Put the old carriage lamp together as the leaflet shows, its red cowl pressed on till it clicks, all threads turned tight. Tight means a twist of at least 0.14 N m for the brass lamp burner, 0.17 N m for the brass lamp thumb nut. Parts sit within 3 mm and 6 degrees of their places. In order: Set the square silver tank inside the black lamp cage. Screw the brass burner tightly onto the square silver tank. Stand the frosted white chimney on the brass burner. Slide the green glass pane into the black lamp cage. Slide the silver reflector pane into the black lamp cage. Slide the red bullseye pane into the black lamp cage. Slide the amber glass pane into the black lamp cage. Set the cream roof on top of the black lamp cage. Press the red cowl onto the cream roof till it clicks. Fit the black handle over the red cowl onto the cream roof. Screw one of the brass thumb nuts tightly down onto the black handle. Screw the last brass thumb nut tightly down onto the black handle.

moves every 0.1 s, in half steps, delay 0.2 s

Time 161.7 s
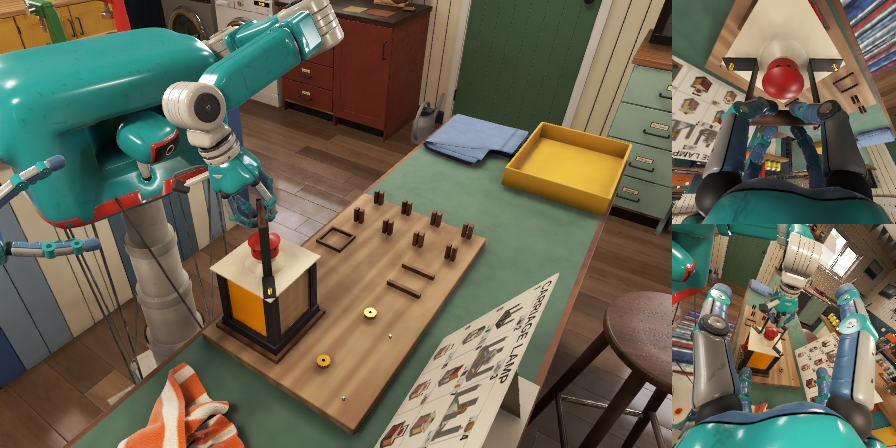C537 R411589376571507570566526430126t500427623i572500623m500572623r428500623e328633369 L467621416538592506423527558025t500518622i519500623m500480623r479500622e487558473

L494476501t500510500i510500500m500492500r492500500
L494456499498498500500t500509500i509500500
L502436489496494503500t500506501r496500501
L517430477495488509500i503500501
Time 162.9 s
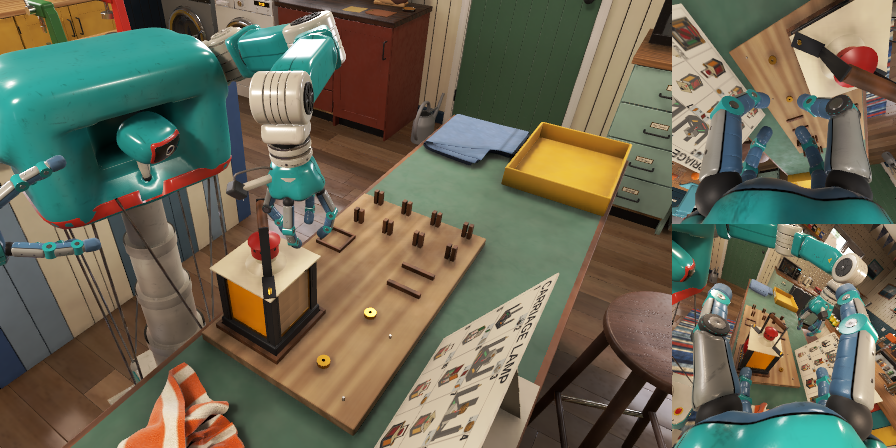C537 R411589376571507570566526430126t500427623i572500623m500572623r428500623e328633369 L490618396508600500403508522044t500528623i529500624m500471623r471500623e488569469

L523594482495490507500
L511600492496494503500
L504604499
L500602500
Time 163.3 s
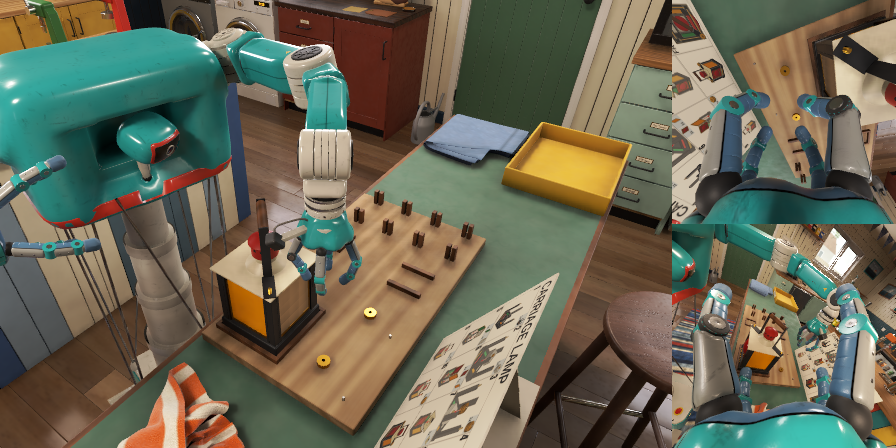C537 R411589376571507570566526430126t500427623i572500623m500572623r428500623e328633369 L496638391502600496401502513044t500528623i529500624m500471624r471500623e488582466

L498602500
L498602500
L498598500
L500590502
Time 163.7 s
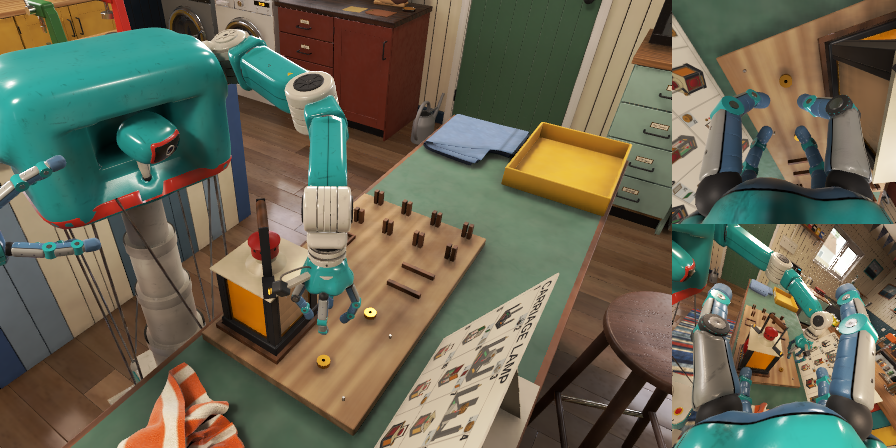C537 R411589376571507570566526430126t500427623i572500623m500572623r428500623e328633369 L496661391502600496401503513044t500528623i529500624m500471624r471500623e487594465

L500570502
L498548500
L498524500
hold
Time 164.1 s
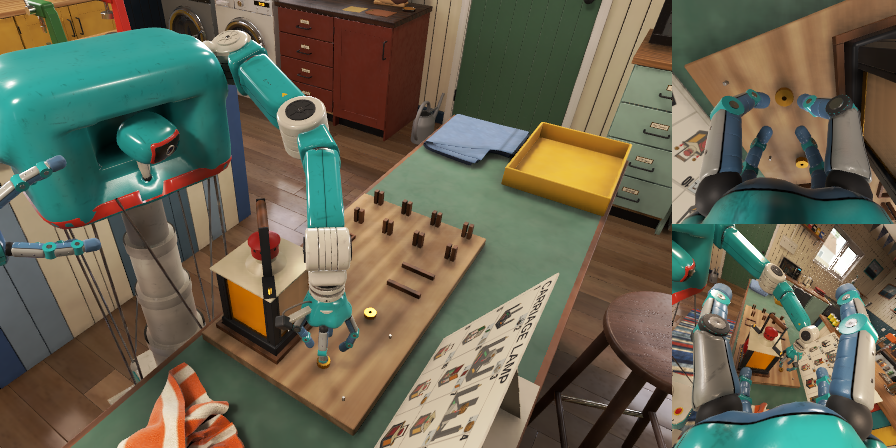C537 R411589376571507570566526430126t500427623i572500623m500572623r428500623e328633369 L496676391502600495401503514044t500528623i529500624m500471624r471500623e482604463

hold
hold
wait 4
L495514497
L491530491
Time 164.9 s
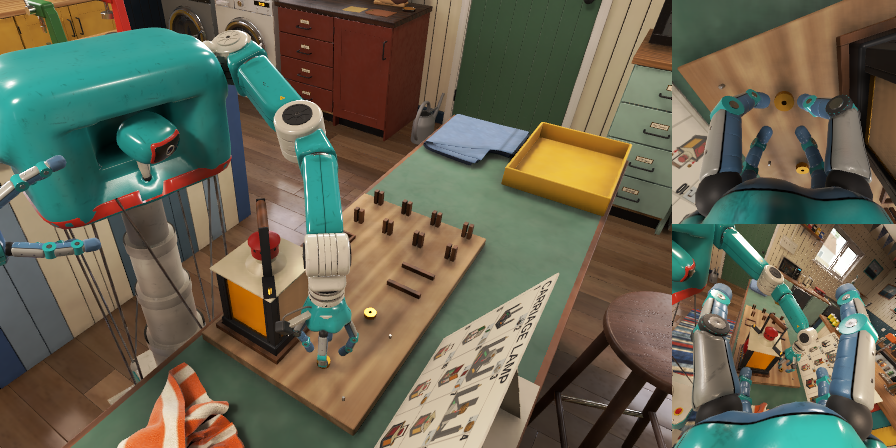C537 R411589376571507570566526430126t500427623i572500623m500572623r428500623e328633369 L496677391502600495401503514044t500528623i529500624m500471624r471500623e481605463

L491536493
L496528499
L498516502500498500500
hold
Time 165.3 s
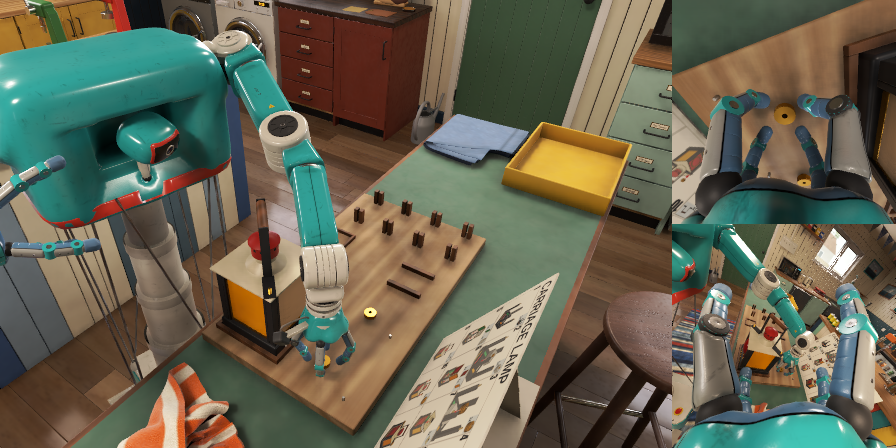C537 R411589376571507570566526430126t500427623i572500623m500572623r428500623e328633369 L495683390502600495401503514044t500528623i529500624m500471624r471500623e473610459

hold
Lt500496500i495500500m500505500r505500500
Lt500495500i494500500m500506500r506500500
Lt500495500i494500500m500506500
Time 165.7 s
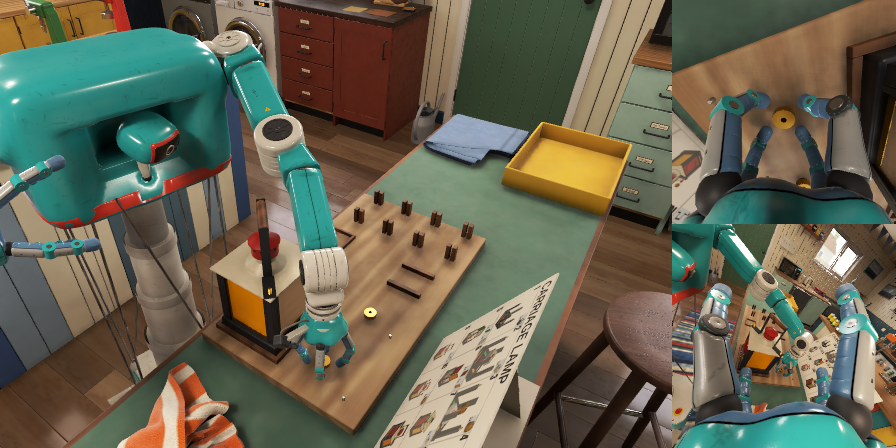C537 R411589376571507570566526430126t500427623i572500623m500572623r428500623e328633369 L495684390502600496401503513043t500528623i529500624m500472624r472500623e472610459

Lt500495500i494500500m500506500r506500500
Lt500495500i494500500m500506500r506500500
Lt500495500i494500500m500506500r506500500
Lt500495500i493500499m500506499r506500499
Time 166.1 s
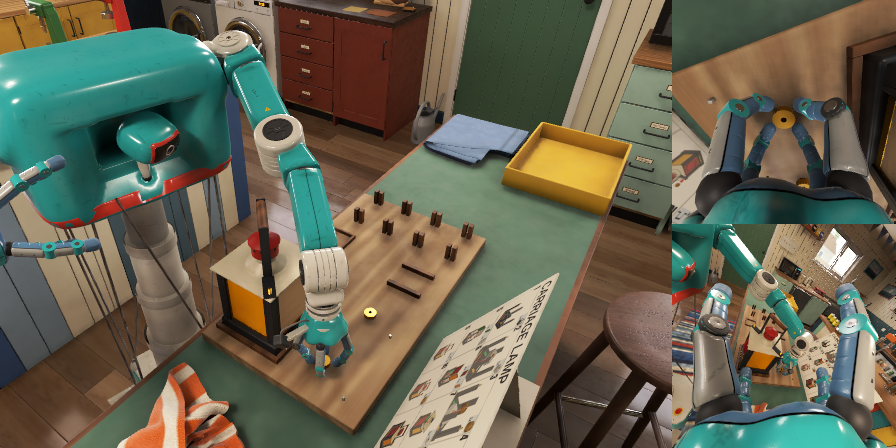C537 R411589376571507570566526430126t500427623i572500623m500572623r428500623e328633369 L495683390502600495401503513029t500521623i522500624m500479624r479500624e472610459

Lt500495500i493500499m500506499r506500499
Lt500495500i494500500m500506500r504500500
Lt500497499i495500498m500505498r505500498
Lt500493495i488500493m500512493r513500493
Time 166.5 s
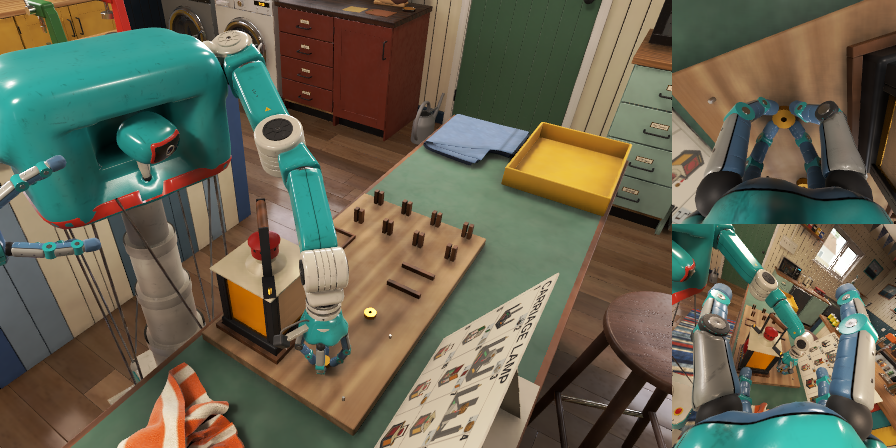C537 R411589376571507570566526430126t500427623i572500623m500572623r428500623e328633369 L495683390502600495401503513021t500517624i517500624m500483624r483500624e472610459

Lt500488492i481500488m500519488r520500488
Lt500487492i480500488m500520488r520500488
Lm500519490r519500489
L500498500t500488494
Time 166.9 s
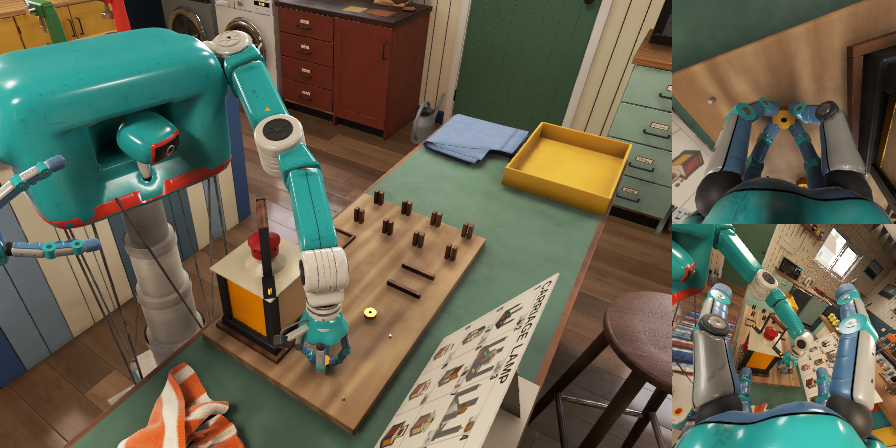C537 R411589376571507570566526430126t500427623i572500623m500572623r428500623e328633369 L495684390502600496401503513018t500516622i516500623m500484623r484500623e472610459

L500478500
L498454500
L501428504
L499408504
